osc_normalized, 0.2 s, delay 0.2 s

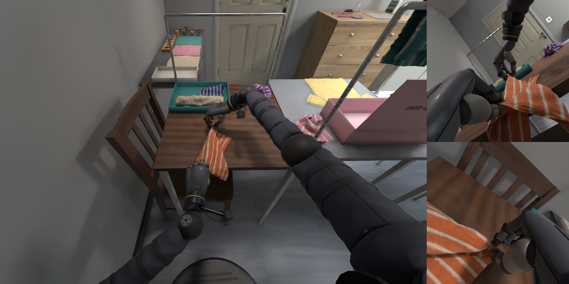R 695 -43 823, 4 17 -98, 22 96 18, 0, tips 16 43 122, 21 57 125, 4 57 124, -13 59 121, -28 56 109. L 481 -1 806, 76 -11 -65, -64 10 -76, 0, tips 15 -44 125, 22 -55 127, 4 -51 127, -13 -47 122, -27 -49 110. Base. Head -4 48. Camera 129 -6 1346, 67 -5 -74, -7 -100 0

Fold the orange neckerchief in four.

[-0.008, 0.033, 0.092, -0.002, -0.001, -0.008, 1.00, 0.000, 0.000, 0.000, 0.000, 0.000, 0.000, 0.000, 0.000, 0.000, 0.000, 0.000, 0.000, 0.000, 0.000, 0.000, 0.003, 0.000, 0.126, 0.002, -0.053, -0.013, 1.00, 0.000, 0.000, 0.000, 0.000, 0.000, 0.000, 0.000, 0.000, 0.000, 0.000, 0.000, 0.000, 0.000, 0.000, 0.000, 0.000, 0.000, 0.000, 0.000, 0.000]
